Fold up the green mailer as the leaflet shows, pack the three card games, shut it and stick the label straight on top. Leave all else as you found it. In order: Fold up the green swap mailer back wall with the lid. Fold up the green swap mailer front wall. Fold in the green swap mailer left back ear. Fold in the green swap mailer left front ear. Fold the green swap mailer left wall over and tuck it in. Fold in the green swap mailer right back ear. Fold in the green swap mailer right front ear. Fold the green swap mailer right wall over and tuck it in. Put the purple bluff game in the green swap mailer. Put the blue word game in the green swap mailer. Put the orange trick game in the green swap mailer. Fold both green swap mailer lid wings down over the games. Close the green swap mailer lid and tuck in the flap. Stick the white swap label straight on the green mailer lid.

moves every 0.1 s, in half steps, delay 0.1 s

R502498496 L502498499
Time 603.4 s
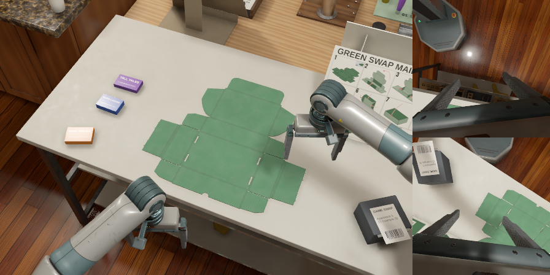C554 R572776430500600500400500503128e632725372 L463782364500600500400500503128e408728301

R502492496 L501492497
R501480497e493484500 L501480497e502482503
R502462499e493466500 L502460496e502464503
R503444498e493452500 L503444498e502450503
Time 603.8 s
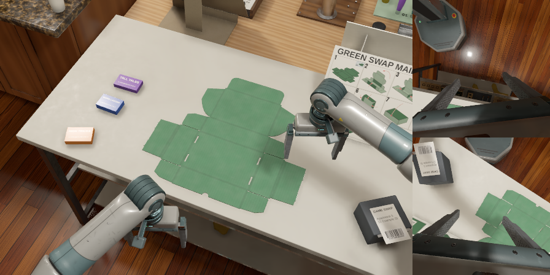C554 R571774430500600500400500503128e632724372 L463780364500600499400500503128e408727301

R502442496e493450500 L503440498e503450505
R502444496e491452501 L502444499e503450505
R501450497e491454501 L502450499e502452503
R502454499e494456501 L502454499e502454503
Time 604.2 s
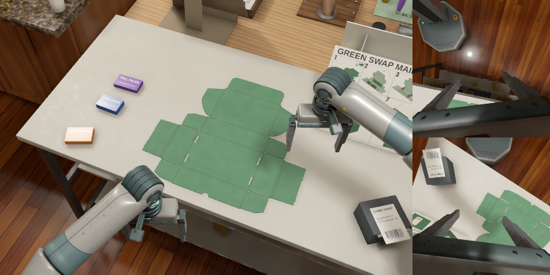C554 R572765429500600500400500503128e632715372 L463771364500600500400500503128e408718301

R503458498e496458500 L502458496e499454503
R502470496e497468502 L502468496e501460502
R502484496
hold
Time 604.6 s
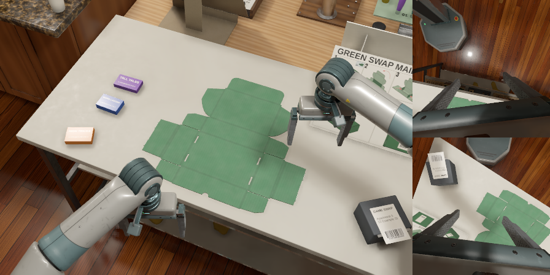C554 R572757429500600500400500503128e632707372 L463763364500600500400500503128e408710301

hold
hold
hold
hold
B500501499
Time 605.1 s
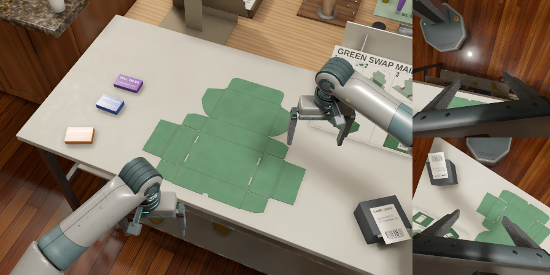C554 R571757430500600500400500503128e632706372 L463763364500600500400500503128e408709301

B501506497
B502512494
B502520490
B503526486
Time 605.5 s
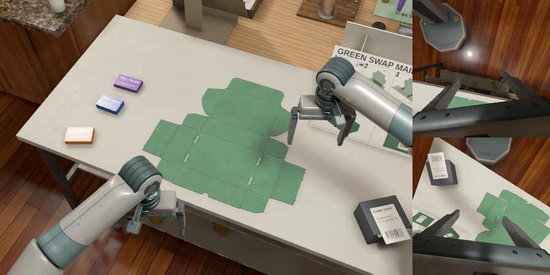C554 R571757430500600500400500504128e631706372 L462763365500600500400500504128e406709303

B504533482
B505538479
B506544476
B507549474
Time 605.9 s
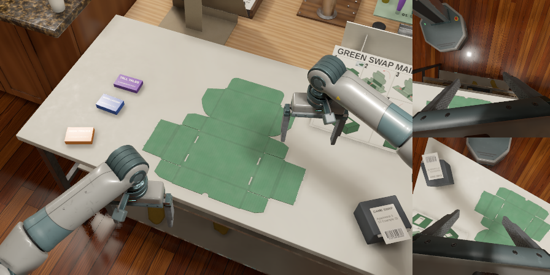C554 R566757432500600500400500509128e623706370 L454763373500600500400500509128e395709313

B508553472
B509557469
B509560467
B509562466
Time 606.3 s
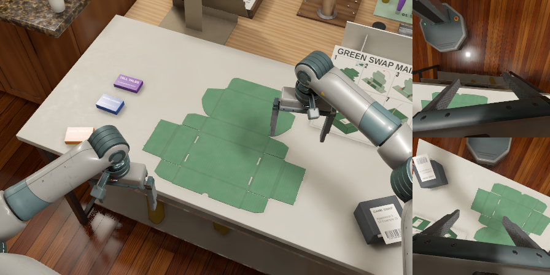C554 R559757436500600500402500517128e611706370 L442763387500600500402500518128e378709333

B510564466
B510565465
B510566464
B509565465
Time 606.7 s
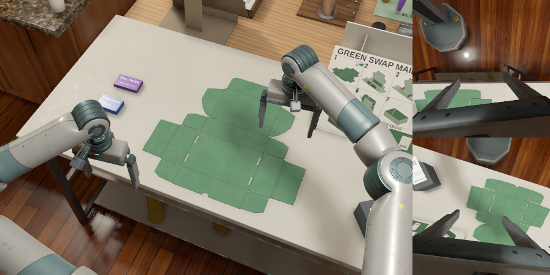C554 R551757441500600500404500528128e595706370 L430763405500600500404500528128e360709358

B509564466
B509562466
B509560467
B509556470
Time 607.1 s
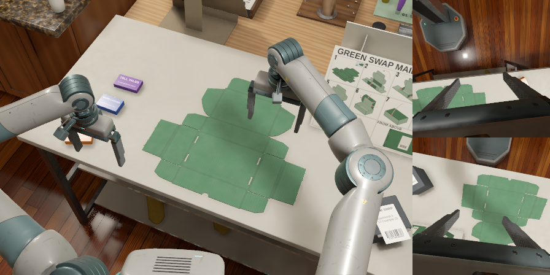C554 R543757447500600500407500538128e580706372 L419763425500600500407500538128e345709385

B508552472
B507548474
B506543476
B505537480
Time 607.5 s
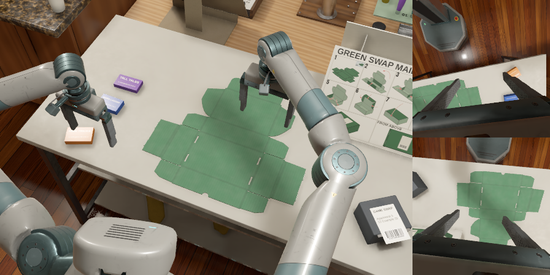C554 R538757453500600500411500545128e568706375 L412763440500600500411500545128e335709409

B504531483
B503525486
B502519490
B501512494
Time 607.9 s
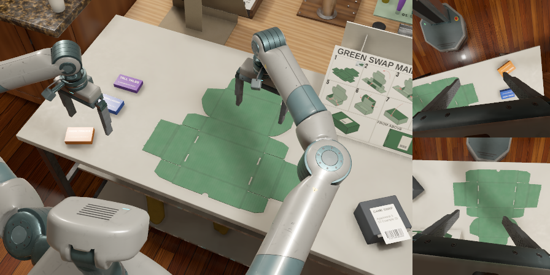C554 R535757457500600500414500551128e561706377 L408763452500600500414500551128e330709424

hold
hold
hold
hold
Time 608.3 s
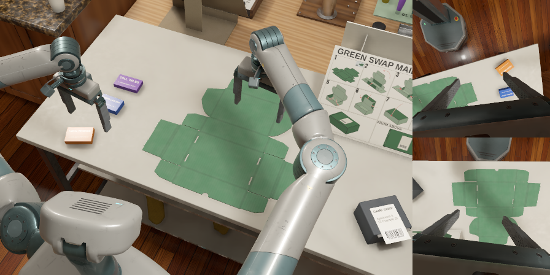C554 R534757458500600500414500552128e559706378 L407763454500600500414500552128e328709427

hold
hold
hold
hold
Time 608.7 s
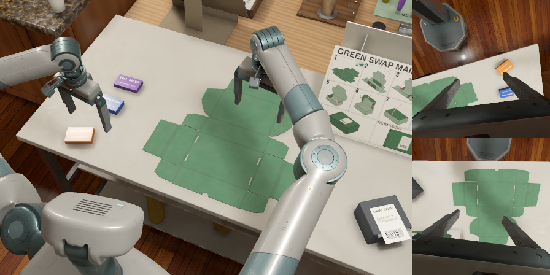C554 R534757458500600500414500552128e559706378 L407763454500600500414500552128e328709426

hold
hold
R496500498
R493500500502504503500
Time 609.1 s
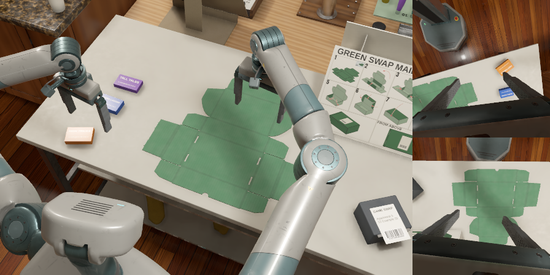C554 R534757458500600500414500552128e559706378 L407763454500600500414500552128e328709427

R488502500503506505500
R485504502505510509500
R479506503504512511500e499504503
R471506506505516516500e502502499
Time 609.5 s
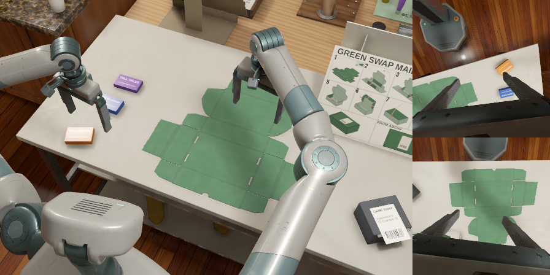C554 R532758459497600501416497554128e559707378 L407763454500600500414500552128e328709427

R465506507506520518500e503500498
R458506508505522520500e506506494
R454506508505526525500e508512498
R449504509505530527500e512514493
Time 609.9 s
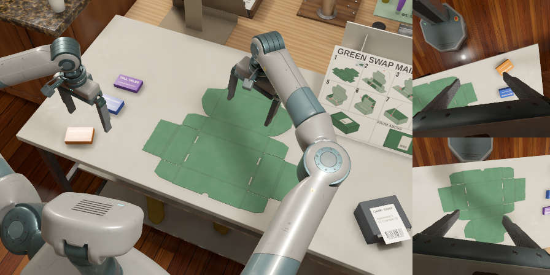C554 R526759460487599505424487564128e561707377 L407763454500600500414500552128e328709427

R445504509502534531500e512514493 L501498497
R440500508501536534500e513512495
R434496506499540538500e517516490
R431492505495542542500e517516490
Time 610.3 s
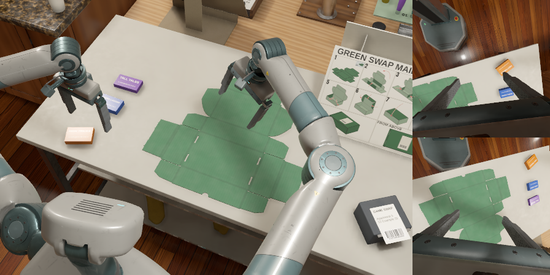C554 R516760463471595511442473577128e564709375 L407763454500600500414500552128e328709427

R431486505491546547500e519520489
R430480506487548549500e520520486
R430474504482552552500e521522488
R430468504478554557500e523518484
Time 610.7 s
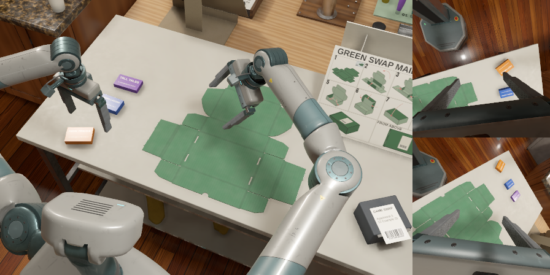C554 R503759464450585518476466591128e568712373 L407763454500600500414500552128e328709427

R433462504471554561500e522520482
R439456506466556564500e521526485
R445448509462556569500e524526481
R453442511456558572500e523524484
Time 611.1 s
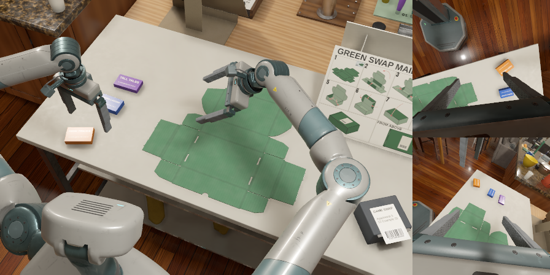C554 R492753466432569526514478597128e572714370 L407763454500600500414500552128e328709426

R462436515452558577500e524522481
R471430517445558581500
R483428522441556585500
R496426528440556588500
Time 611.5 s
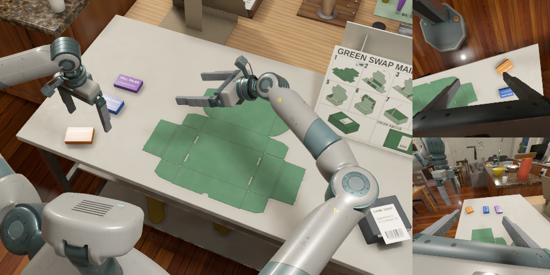C554 R483742469417539540552528581128e577717366 L407763454500600500414500552128e328709427

R512432532440554591500
R526440533440552591500
R541454534439550589500
R551468532439550589500
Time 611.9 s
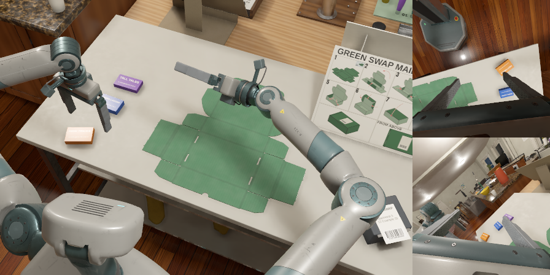C554 R483731474419514557546576547128e581723362 L407763454500600500414500552128e328709427

R561486529439550586500
R570506524440548584500
R576524518441548581500
R579542509442548578500e515520482
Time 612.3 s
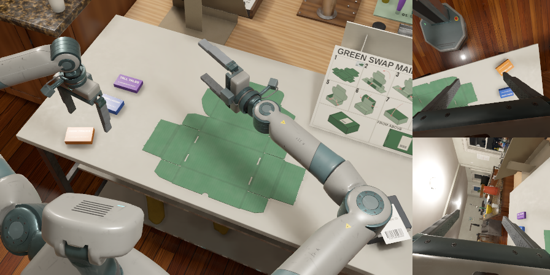C554 R494726481440500580496600497128e585726358 L407763454500600500414500552128e328709427

R580558497442548576500e513518483
R576572488443548573500e511520484
R575584477444548567500e511518484
R570594466444548563500e511518484
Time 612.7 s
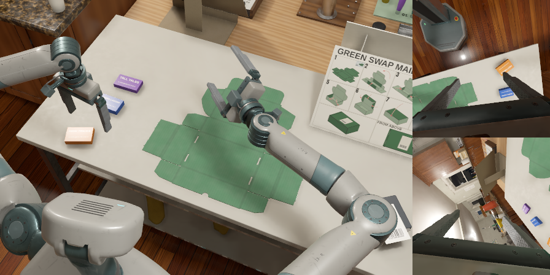C554 R508736482465509593445578472128e587730354 L407763454500600500414500552128e328709427

R565600453447548559500e511514484
R561602441450550553500e511512484
R555602431451548547500e507508489
R550600422453548542500e507510489
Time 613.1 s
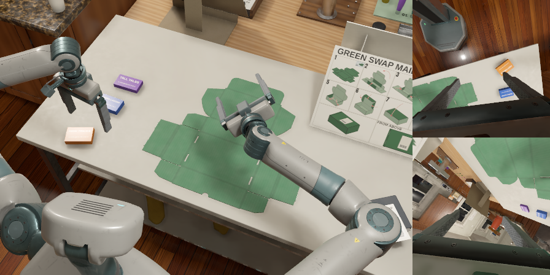C554 R521754475487532594412540474128e590733351 L407763454500600500414500552128e328709426

R544594416456546535500e507510489
R541586411458544531500e506506490
R535580410462542527500e507508489
R533572409464538521500e506508490
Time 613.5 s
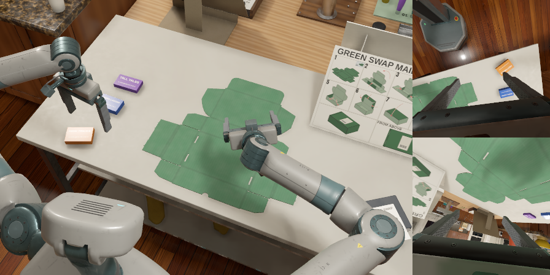C554 R528770462501553585401514492128e592735348 L407763454500600500414500552128e328709427

R529564411466536517500e503506494
R527554415469534514500
R522548420474530511500
R519538426477526509500
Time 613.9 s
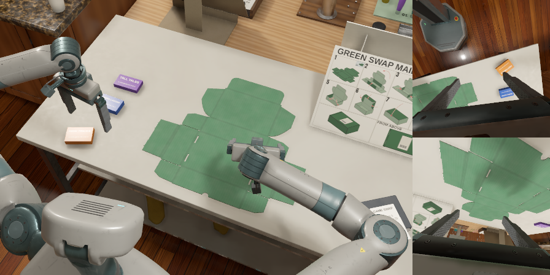C554 R535785444512573568402500518128e593737346 L407763454500600500414500552128e328709427

R517532434481524507500
R515524443481520504500
R511520452485516502500
R510514462489512502500
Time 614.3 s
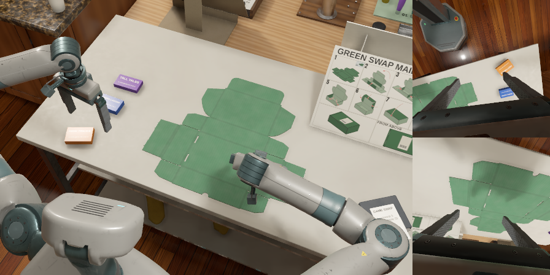C554 R538792432518581555406499533128e594738344 L407763454500600500414500552128e328709427

R508510470492510502500
hold
R504500491
hold
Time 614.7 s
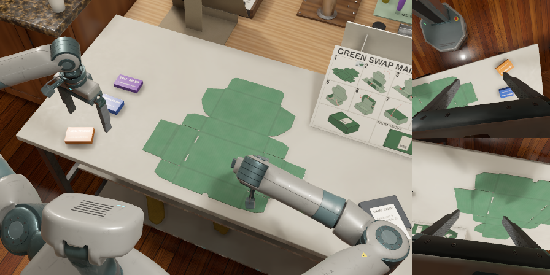C554 R539794427521584550408500539128e594739343 L407763454500600500414500552128e328709427

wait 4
R500498496
hold
hold
hold
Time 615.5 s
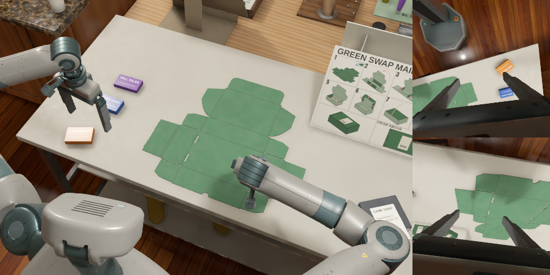C554 R539794426521585549408500539128e594739343 L407763454500600500414500552128e328709427

R501510497500500500478 L537530527502498499470
R501522497500500500460 L572564560502494499460
R501532497500500500464 L599588581503492498460
R503534498500500500473e497514499 L604592587503492498460e600494571
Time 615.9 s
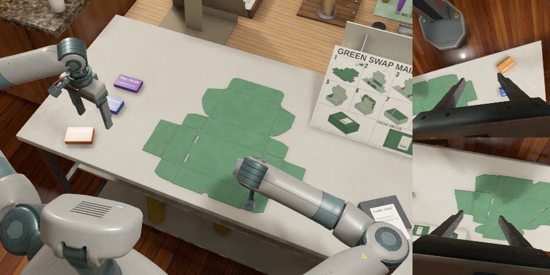C554 R539795426521585549408500539089e594740343 L413768459500600500414500550088e333708431

R501532497 L603592586505494497466e604498567
R500530496500500500478 L602590584505494497461
R500530496500500500500 L602590584507492496500
R500530496500500500496 L603590586507492496492
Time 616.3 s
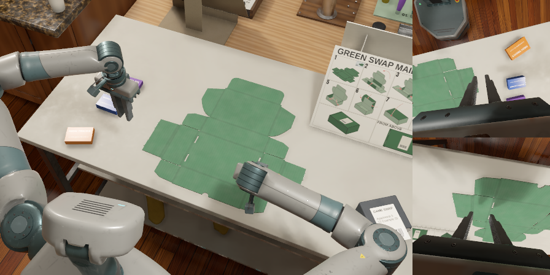C554 R539802426521585549408500539040e594743343 L431785475501600501411500547008e352708443

R501532497 L603590586506492499500
R501532497 L603590586506494499500e633542545
R501532497 L603590586507494496500e632548536
R501528497 L599586581507494496500e629552526
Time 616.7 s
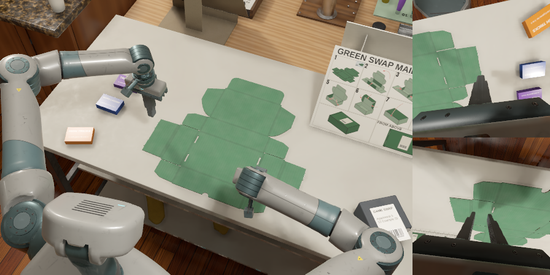C554 R539808426521585548408500539036e593747342 L450802491501600503409500542000e374714453

R498520497 L566558554505494497500
L533526525
hold
hold
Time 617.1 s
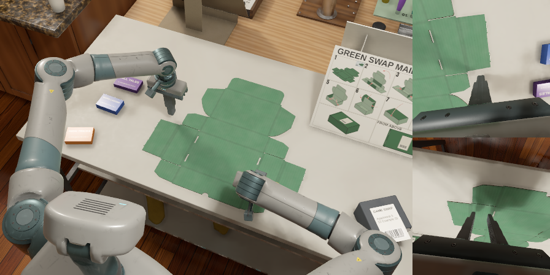C554 R539812426521585549408500539036e593749342 L463814502502600505408500539000e391721456

R501498497
hold
hold
L501496497
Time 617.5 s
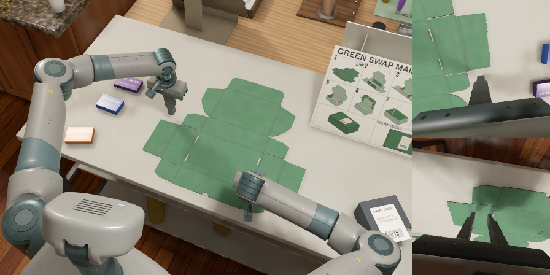C554 R539812426521585549408500539036e593749342 L463814502503600506408500539000e391721456

R502498499
hold
hold
hold
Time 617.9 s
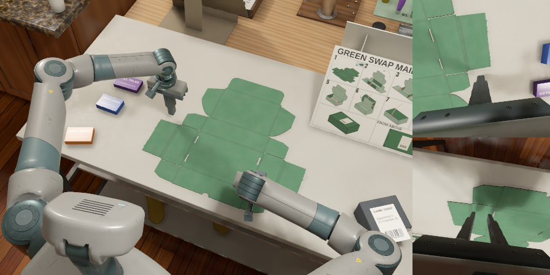C554 R540812426521585549408500539036e593749342 L463814502503600506408500539000e391721456

R495520496 L497518495
R494538494 L492538491
R494540494 L492540491
R497524495 L495524491
